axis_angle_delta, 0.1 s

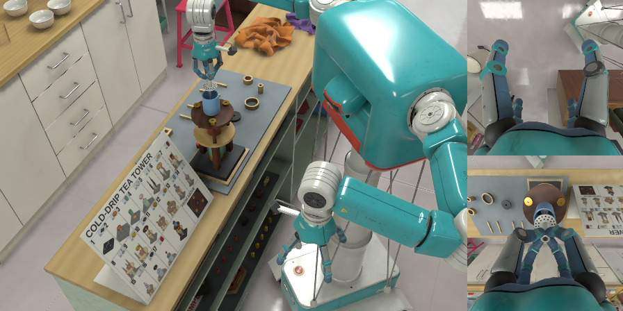R 422 -271 1206, -2 1 -100, 100 0 -2, 8, tips 0 -9 122, 10 0 123, 0 12 122, -12 0 123. L 405 398 1213, 0 0 -100, 0 -100 0, 126, tips 0 73 123, 73 0 123, 0 -73 123, -73 0 123. Base. Camera 710 884 2118, -20 -65 -73, -94 34 -5

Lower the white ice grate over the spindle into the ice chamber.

right position: 0.1 -0.3 -1.1; gripper: 0.0; thumb: 0.0 1.5 -1.0; index: -2.2 0.0 -1.5; middle: 0.0 -2.2 -1.4; ring: 2.2 0.0 -1.5
left position: 0.0 0.0 0.0
base: 0.0 0.0 0.0
